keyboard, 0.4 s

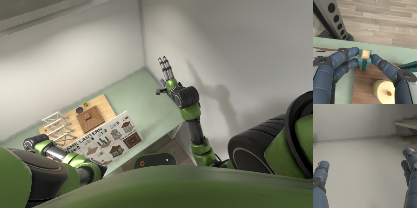R 32 532 445, -38 8 92, -3 -100 7, 126, tips 0 -75 146, 12 74 147, -12 74 147. L -541 822 -57, 45 70 -55, -79 3 -61, 19, tips 0 18 145, 12 -18 147, -12 -18 147. Base. Head -8 64. Camera 977, 0 90 44, 100 0 0

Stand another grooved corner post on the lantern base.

L> a12 r37 w11 e1 z11 thumb 0 5 0 index 0 -4 0 middle 0 -4 0
